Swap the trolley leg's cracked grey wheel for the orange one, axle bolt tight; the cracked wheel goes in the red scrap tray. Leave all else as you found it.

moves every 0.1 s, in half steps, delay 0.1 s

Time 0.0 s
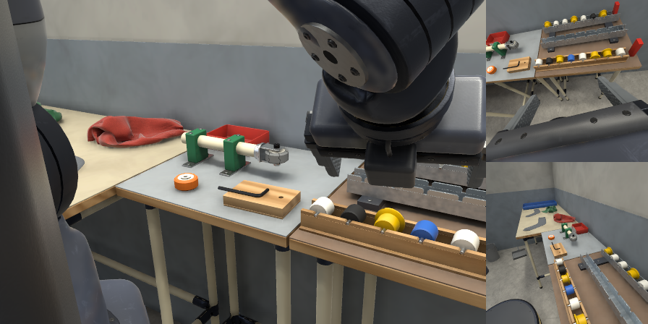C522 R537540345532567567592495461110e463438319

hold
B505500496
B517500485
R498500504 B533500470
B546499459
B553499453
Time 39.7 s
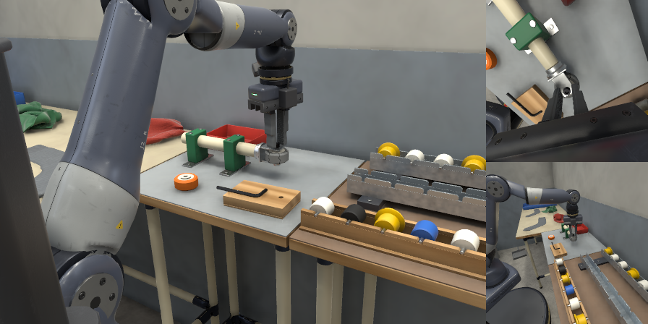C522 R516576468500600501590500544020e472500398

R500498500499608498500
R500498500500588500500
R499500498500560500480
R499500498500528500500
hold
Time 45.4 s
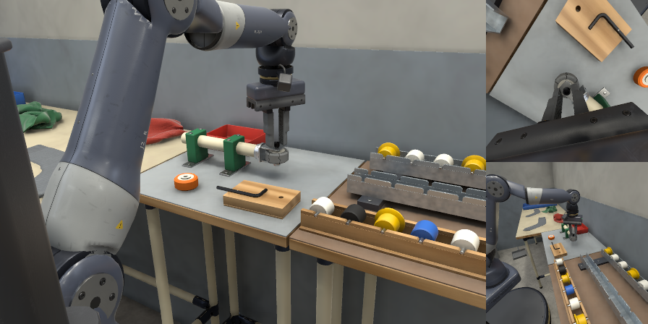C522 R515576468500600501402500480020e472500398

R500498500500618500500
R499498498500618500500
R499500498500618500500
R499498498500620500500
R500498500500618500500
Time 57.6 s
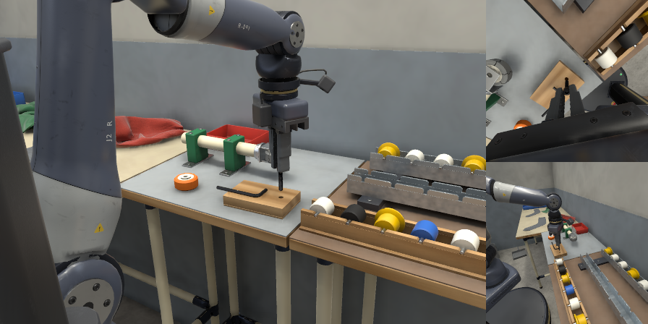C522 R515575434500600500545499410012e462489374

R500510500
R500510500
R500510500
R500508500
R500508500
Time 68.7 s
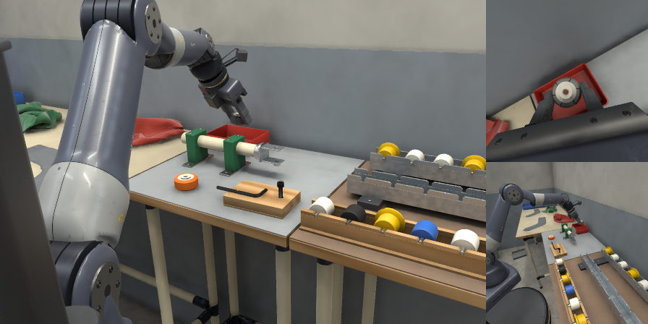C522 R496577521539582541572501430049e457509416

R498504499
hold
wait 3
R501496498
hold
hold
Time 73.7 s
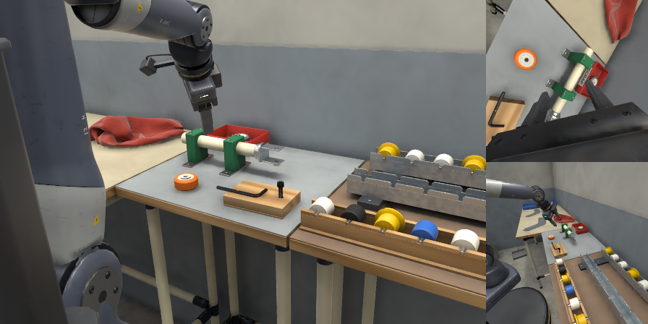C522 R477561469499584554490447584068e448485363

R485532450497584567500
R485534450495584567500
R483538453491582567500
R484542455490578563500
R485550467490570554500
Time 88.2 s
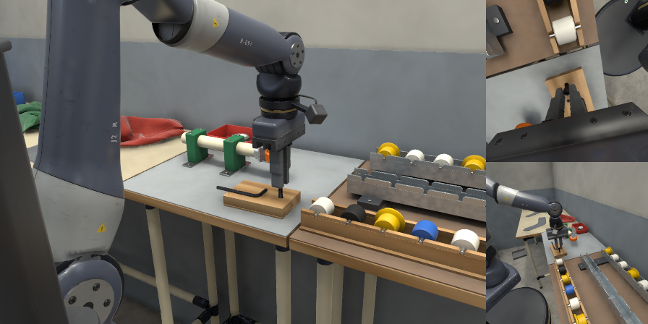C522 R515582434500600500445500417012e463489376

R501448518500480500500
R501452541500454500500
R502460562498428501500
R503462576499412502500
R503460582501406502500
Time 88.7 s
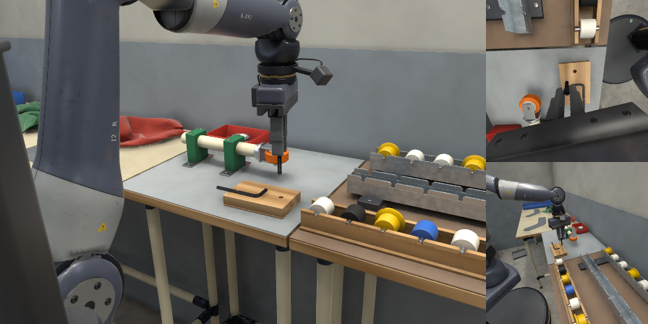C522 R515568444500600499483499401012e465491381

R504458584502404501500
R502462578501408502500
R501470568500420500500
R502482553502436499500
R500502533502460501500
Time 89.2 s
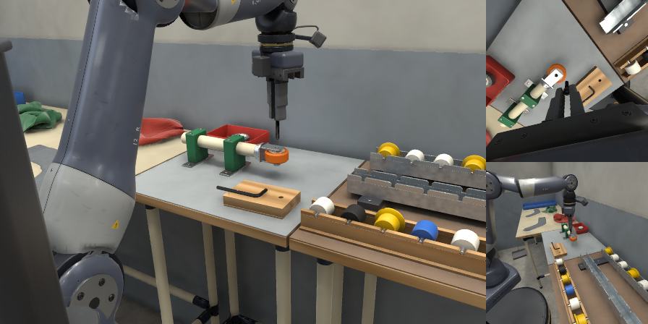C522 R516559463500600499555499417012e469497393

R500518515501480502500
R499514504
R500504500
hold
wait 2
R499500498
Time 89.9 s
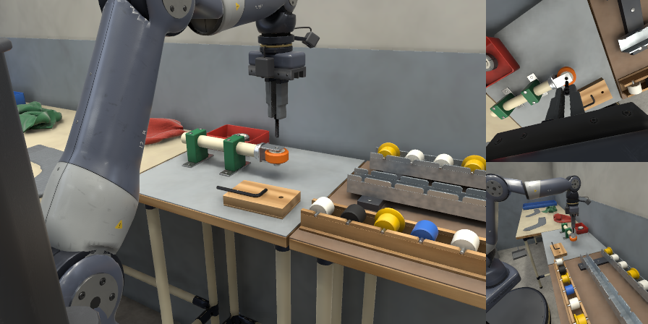C522 R516561468500600499571500429012e471500397

R499504498
R498508499
R498510499
R498510499
R498510499
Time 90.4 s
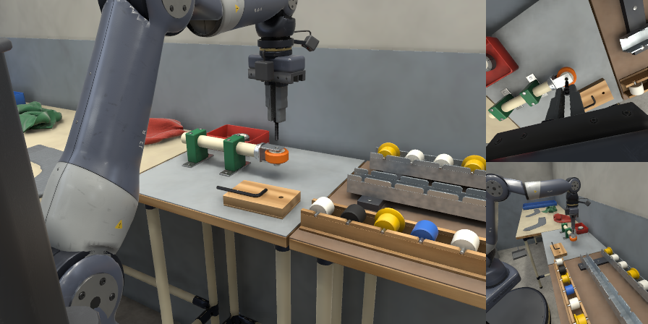C522 R516563468500600499571500429012e471500397

R498510499
R500510500
R500510500
R499510498
R499510498
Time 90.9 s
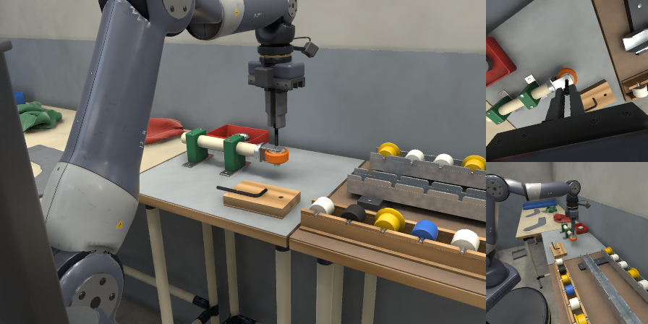C522 R516566468500600499571500429012e471500397

R499510498
R499510498
R499510498
R499510498
R499510498
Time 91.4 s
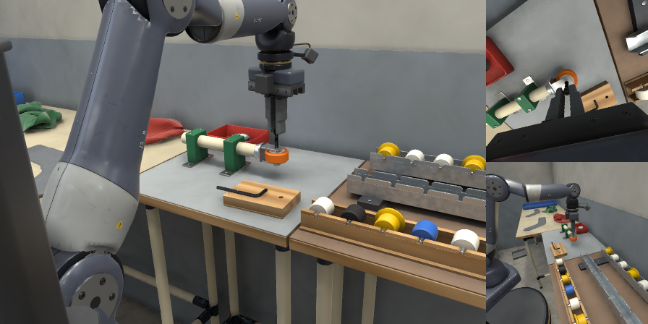C522 R516569468500600499570500429012e471500397

R500510500
R500510500
R499510498
R499510498
R499510498
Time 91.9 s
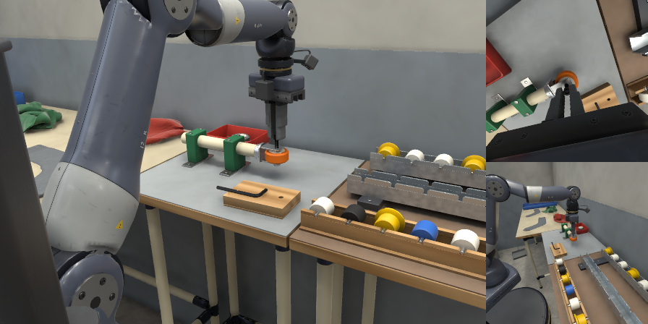C522 R516572468500600499570500429012e471500398

R498510499
R498510499
R500510500
R499510498
R499506498
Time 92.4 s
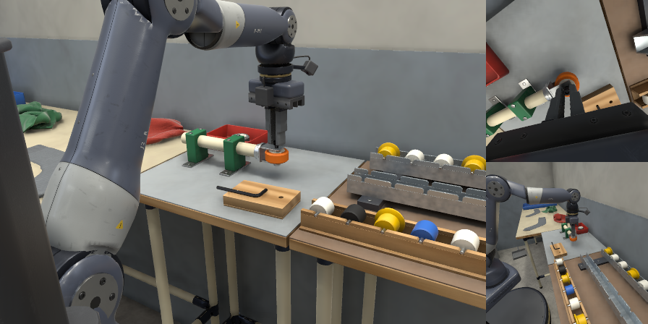C522 R516575468500600499570500429012e472500398

R499498498
hold
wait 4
R499500496499528498500
R499502496499562498500
R499502496499590498500
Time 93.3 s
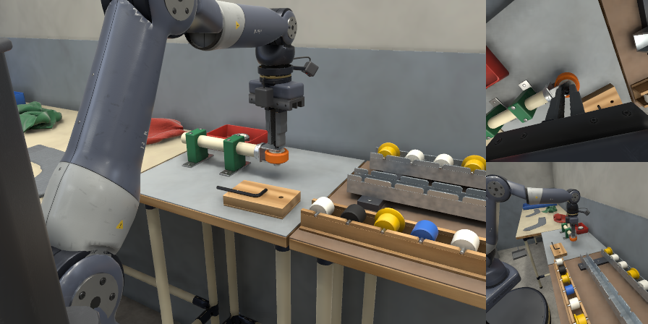C522 R516575468500600500565500424012e471500398

R499502496498610501500
R499502496498618501500
R501502496498620499500
R501502496498618499500
R499502496498620499500
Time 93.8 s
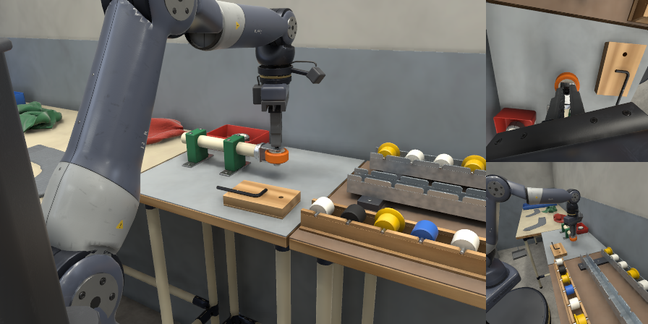C522 R516575468500600499463499407012e472501398

R499502496498620499500
R499502496498620499500
R499502496498622499500
R499502496498620499500
R499502496499620498500
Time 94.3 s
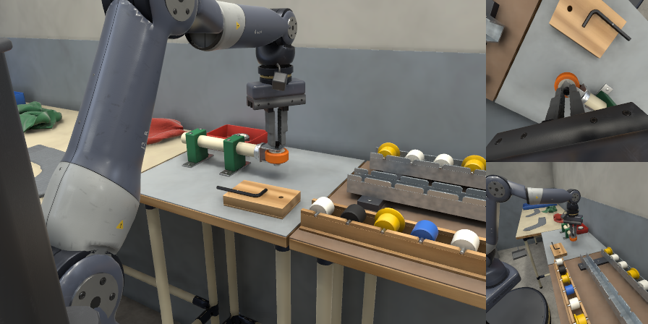C522 R516575468500600499400500492012e472501398

R499502496499620498500
R499502496500620500500
R499502496498620501500
R499502496498620499500
R499502496498620499500
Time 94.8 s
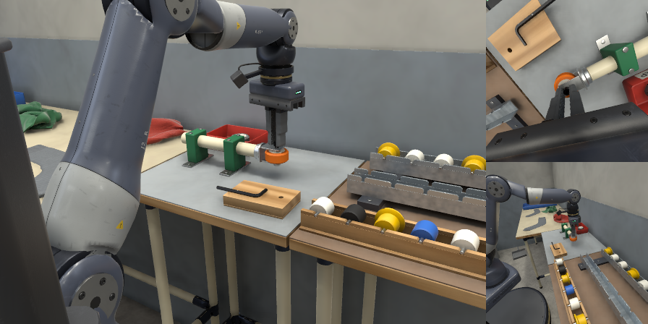C522 R516575468499600500447500585012e472501398

R499502496499620498500
R499502496499618498500
R499502496498620499500
R499502496498620501500
R499502496499620498500
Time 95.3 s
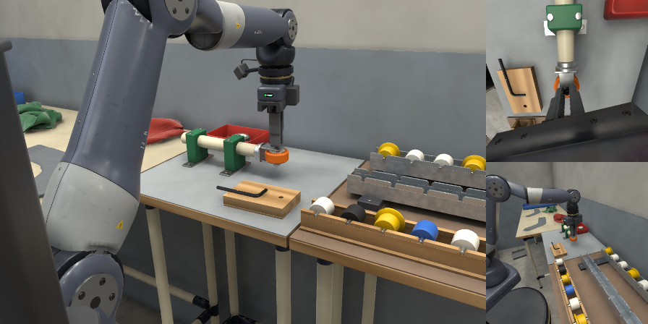C522 R516575468499600500552500585012e472500398

R499502496499620498500
R499502496498620499500
R499502496498616501500
R499502496499600498500
R499502498499578498500
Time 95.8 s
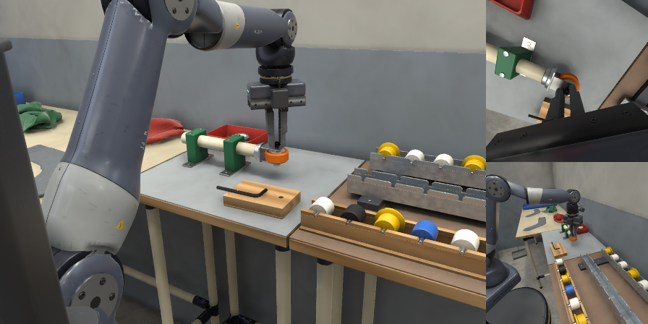C522 R516575468500600500600500503012e472500398

R499502498498544501500
R499502498498516501500
hold
hold
R499502496500500500510
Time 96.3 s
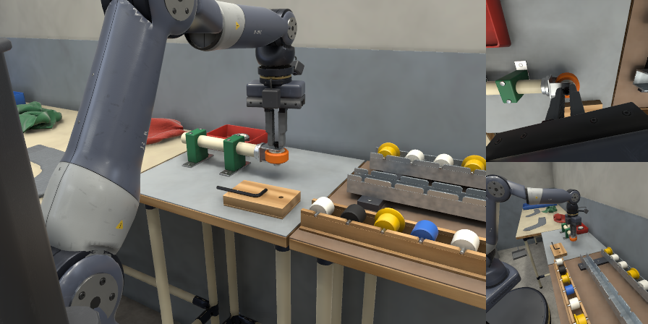C522 R516575468500600500594500467012e472500398

R499502496500500500508
hold
R500498500
R500498500500494500500
R500498500500470500500
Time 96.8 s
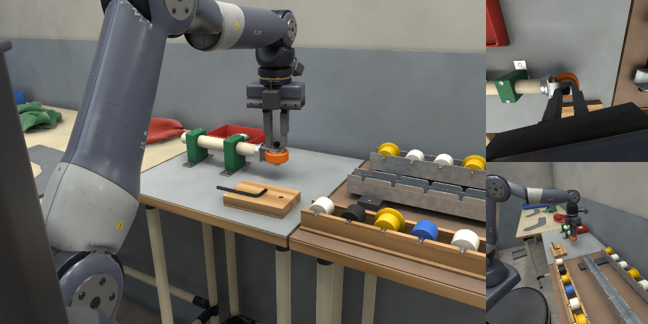C522 R516576468500600500595500467020e472500398

R500498500500442500500
R499500498501412502500
R499500498501392502500
R499500498501384502500
R499498498501380502500
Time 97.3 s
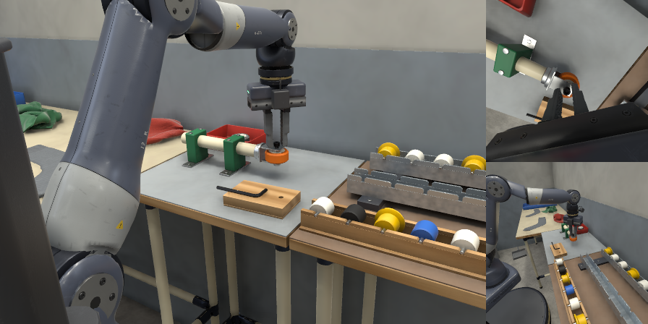C522 R516576468500600500596500527020e472500398

R499498498501380502500
R500498500501380502500
R498500501501380502500
R498500499501382502500
R499500498501382502500
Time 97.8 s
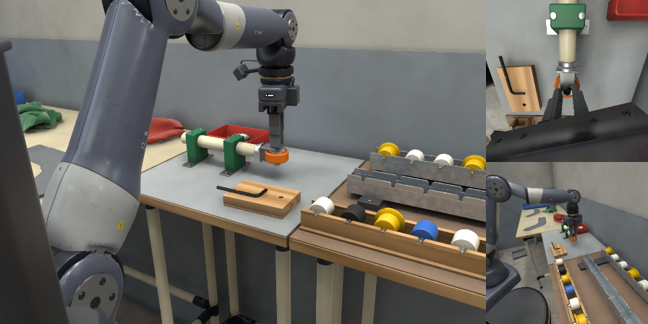C522 R516576468499600499518501598020e472501398

R499498498501380502500
R499498498501382502500
R499498498501382502500
R499500498501380502500
R500500500501382502500
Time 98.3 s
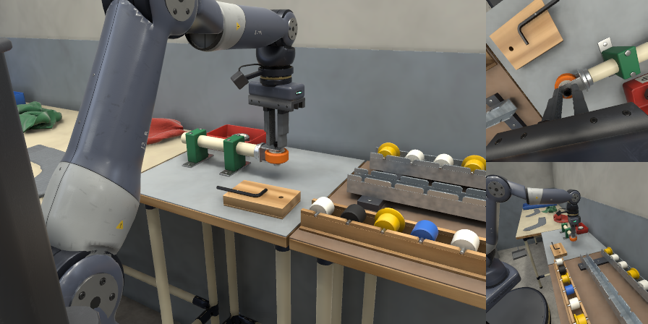C522 R516576468499600499420500560020e472501398

R500498500501382502500
R499498498501382502500
R499500498501380502500
R499500498502380501500
R500498500502380501500
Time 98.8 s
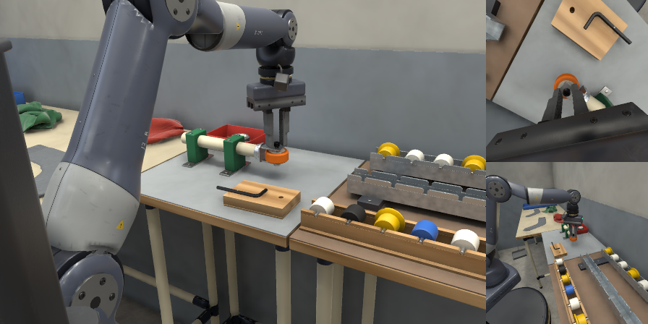C522 R516576468499600499416499446020e472501398

R499498498500382500500
R499500498500382500500
R499500498501382502500
R502498499501382502500
R500498500501384502500
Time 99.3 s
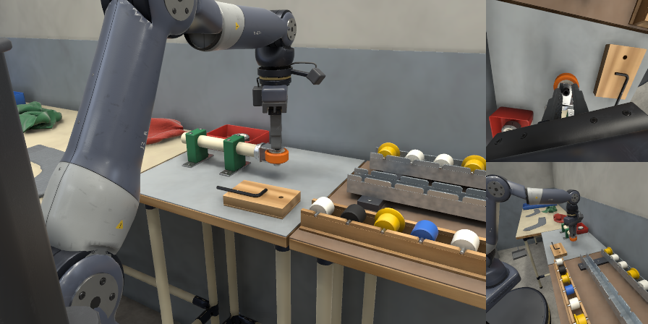C522 R516576468500600499511499401020e472501398

R499498498501402502500
R499500498500424500480
R499500498502456499500
hold
hold
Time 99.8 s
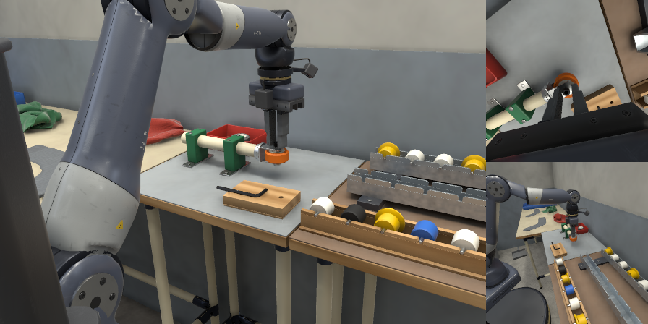C522 R516576468500600499571499429020e471500398

R500498500
hold
hold
hold
R501498498500506500500
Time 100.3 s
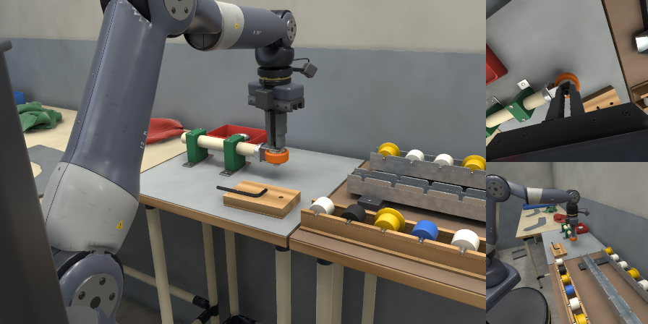C522 R515576468500600500571500430012e471500398

R501498498500530500500
R501498498499558498500
R501498498498588499500
R501498498498610499500
R501498498499620498500
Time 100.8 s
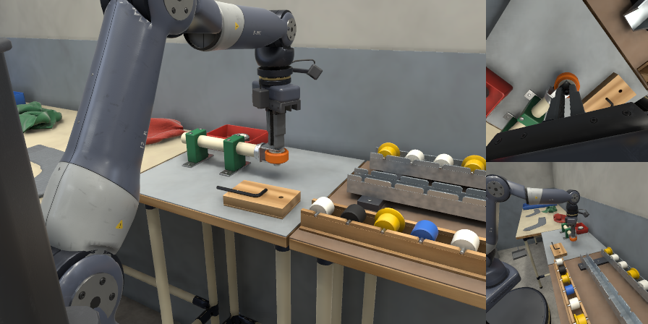C522 R515576468500600500539500408012e472500398

R501498498499620498500
R501498496498620499500
R501498496498622499500
R501498496498620499500
R501498496498620499500
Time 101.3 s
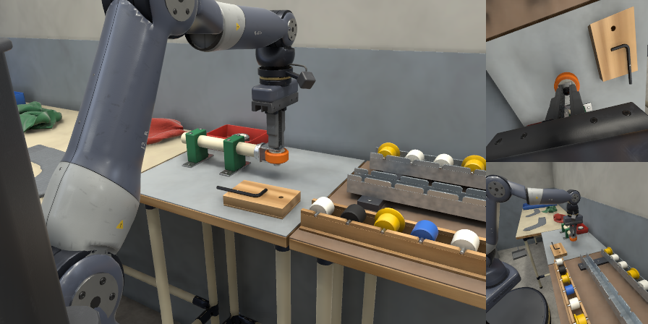C522 R515576468499600500435499424012e472501398

R500498494498620499500
R500498494498622499500
R500498494498622499500
R498498494498618499500
R498498494498620499500
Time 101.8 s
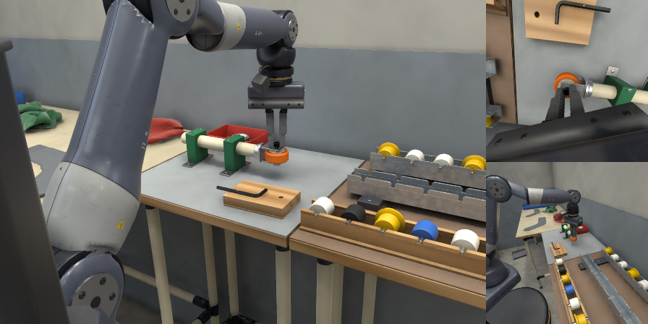C522 R516576468499600500403499524012e472501398

R498498494498620499500
R498498494498620499500
R497498495498620499500
R497498495498622499500
R497498497500622500500
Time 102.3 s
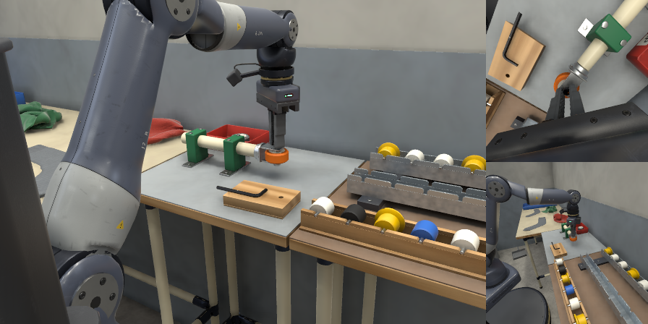C522 R516576468500600500477500597012e472501398

R497498497500620500500
R497498497499620498500
R497498497498620499500
R498498499500620500500
R498498499500620500500
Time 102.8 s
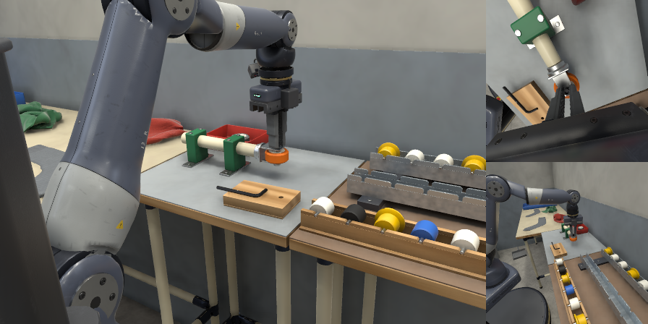C522 R516576468500600500584500554012e472500398

R498498499499616498500
R499498498499600498500
R499498498499576498500
R499498498500544500500
hold
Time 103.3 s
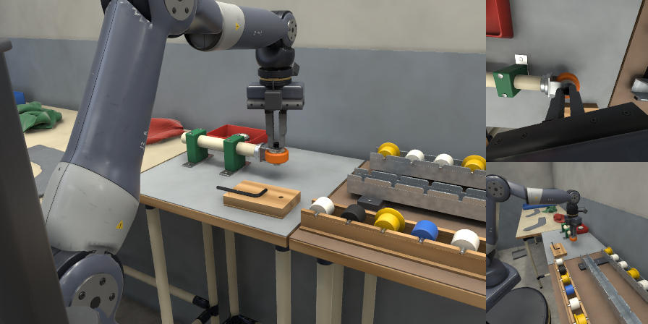C522 R516576468500600500596500473012e472500398

hold
hold
R499498498500500500510
R499498498500500500508
hold
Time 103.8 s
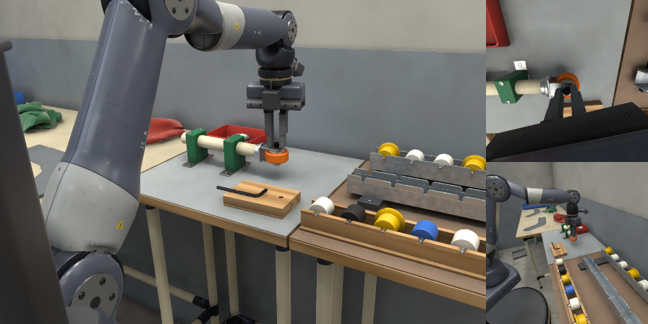C522 R516576468500600500594500467020e472500398

hold
R500500500500484500500
R500500500500456500500
R499498498500426500500
R499498498501400502500
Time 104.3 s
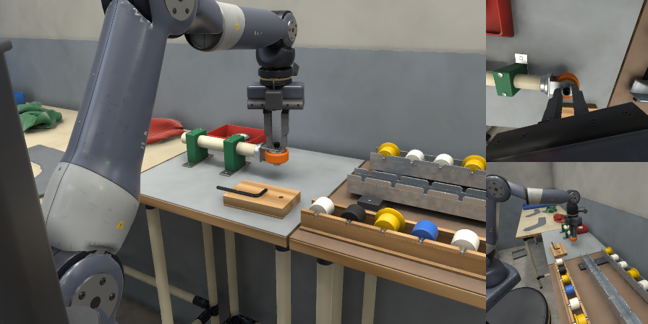C522 R516576468500600500600500497020e472500398

R499500498501386502500
R500500500501382502500
R498498501501380502500
R498498499501382502500
R499500498501382502500
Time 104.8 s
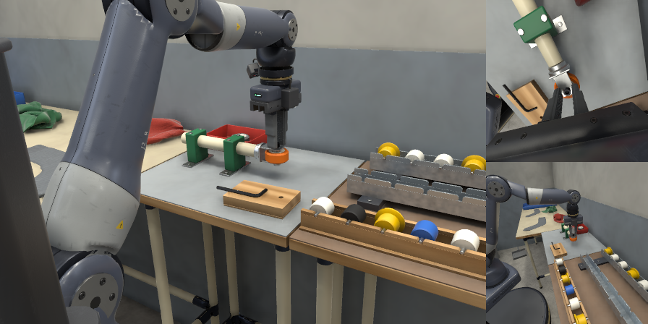C522 R516576468499600500558501581020e472501398

R499500498501382502500
R499500498501380502500
R499498498501382502500
R499498498501382502500
R499498498501382502500
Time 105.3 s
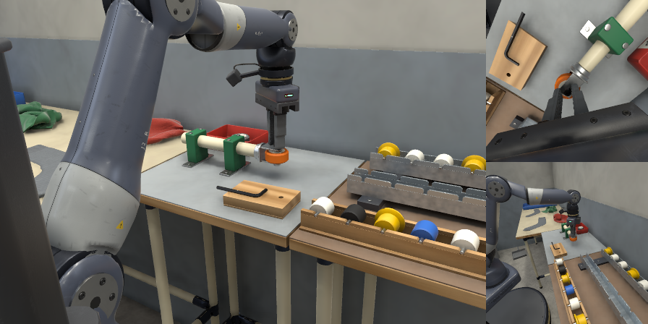C522 R516576468499600499454500589020e472501398

R499500498501380502500
R500500500502380501500
R500500500501382502500
R499498498501382502500
R499498498501382502500
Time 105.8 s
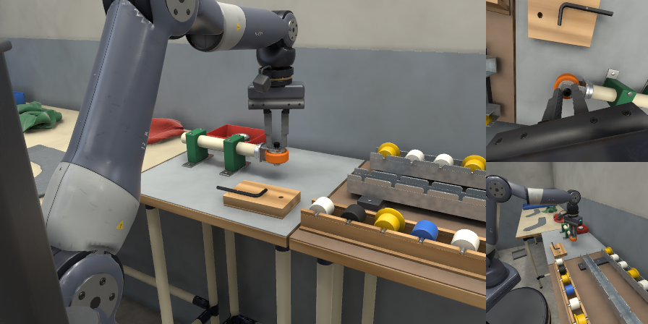C522 R516576468499600499400499499020e472501398

R499498498502380501500
R499498498500380500500
R499498498500382500500
R500500500501380502500
R500500500501382502500
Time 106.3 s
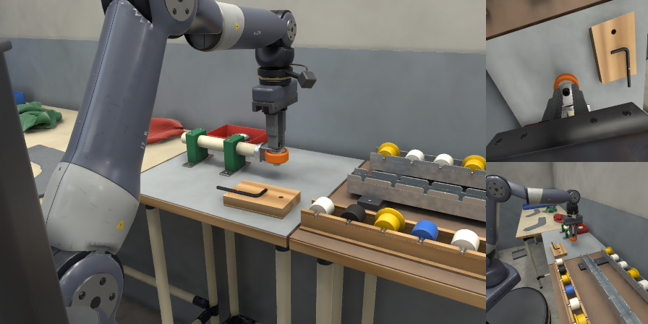C522 R516576468500600499456499410020e472501398

R500498500501382502500
R499498498501382502500
R499500498501390502500
R499500498502410501500
R500498500502440499480
